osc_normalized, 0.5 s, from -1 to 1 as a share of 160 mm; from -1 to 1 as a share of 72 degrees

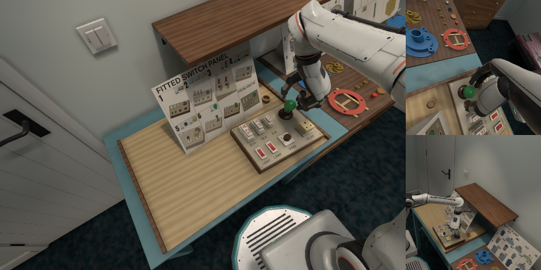R 550 -197 140, 24 19 -95, -73 -61 -31, 53, tips 21 29 176, 34 104 178, 8 104 178, -14 57 92, -30 54 83. Base. Camera 261 285 701, 49 -17 -85, -46 -89 -9

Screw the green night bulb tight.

[-0.136, -0.022, 0.197, -0.018, 0.016, 0.153, 0.20, 0.000, 0.000, 0.000, 0.000, 0.007, 0.000, 0.007, 0.002, -0.006, 0.000, -0.004, 0.006, -0.002, 0.005, 0.012, 0.000, 0.000, 0.000]
